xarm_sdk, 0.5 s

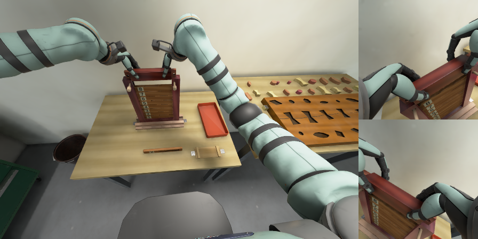R 601 -2 1068, 1 37 -93, 100 -2 0, 24, tips 14 19 107, 17 56 107, 4 56 107. L 603 108 1066, 0 -41 -91, -100 3 -1, 24, tips 13 -21 106, 17 -57 107, 3 -57 108. Base. Camera 146 -8 1344, 60 -8 -80, -11 -99 2
right.set_servo_cartesian([601.0, -1.6, 1067.7, 179.7, -21.6, 88.8])
right.set_gripper_position(249)
right.move_thumb(13.8, 19.4, 106.9)
right.move_index(17.3, 55.6, 106.8)
right.move_middle(3.6, 55.6, 107.1)
left.set_servo_cartesian([603.0, 108.4, 1065.9, -179.4, -24.5, -92.0])
left.set_gripper_position(251)
left.move_thumb(12.5, -20.5, 106.3)
left.move_index(17.3, -56.8, 106.8)
left.move_middle(3.0, -57.0, 107.8)
base.move(0.0, 0.0, 0.0)

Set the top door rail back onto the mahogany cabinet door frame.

right.set_servo_cartesian([602.4, -0.9, 1052.6, 179.8, -21.5, 88.8])
right.set_gripper_position(91)
right.move_thumb(15.4, 50.4, 97.8)
right.move_index(16.7, 41.3, 102.6)
right.move_middle(4.1, 41.2, 101.0)
left.set_servo_cartesian([603.3, 108.2, 1051.2, -179.7, -24.4, -92.0])
left.set_gripper_position(92)
left.move_thumb(12.8, -47.2, 98.3)
left.move_index(17.3, -42.5, 103.5)
left.move_middle(3.7, -45.1, 103.7)
base.move(0.1, 0.0, 0.0)
